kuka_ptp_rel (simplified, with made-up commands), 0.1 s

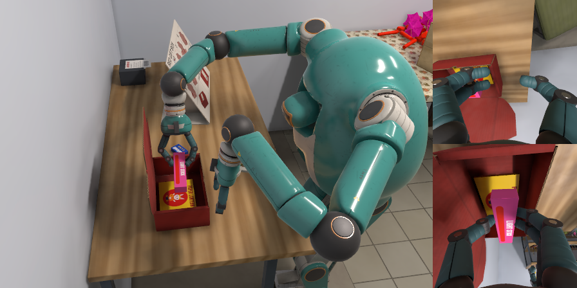R joints 88 38 -66 84 92 -74 -118, 516 15 124, 0 35 -94, -100 1 0, 31, tips 0 -24 145, 12 24 146, -12 24 146. L joints 60 65 -34 124 79 -99 -37, 423 219 158, 17 -8 -98, 19 98 -5, 45, tips 0 32 129, 12 -30 131, -12 -31 130. Torso joints 467. Base. Camera 528 935 915, -11 -78 -62, -99 14 0

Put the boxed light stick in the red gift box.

R: PTP_REL {A1 -0.02, A2 -0.42, A3 -0.07, A4 -0.71, A5 -0.06, A6 0.11, A7 -0.35}
R: GRIP(15.7)
L: GRIP(44.9)
